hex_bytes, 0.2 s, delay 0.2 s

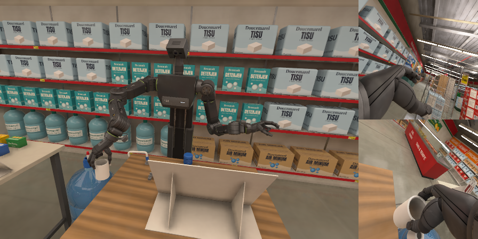R -330 436 658, 0 100 0, -81 0 -59, 50, tips 12 9 104, 20 73 105, 5 72 105, -8 35 47, -18 35 43. L 522 302 833, 69 17 -71, -69 48 -55, 60, tips 13 -3 105, 20 -76 105, 6 -76 106, -8 -34 55, -17 -32 50. Base. Camera 574, 1 30 95, 100 -5 0

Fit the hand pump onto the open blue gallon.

7F48048008048078008E98008008008008008008008008008008008008008008008078017F18008008004138008008008008008008008008008008008008008008007716A2841
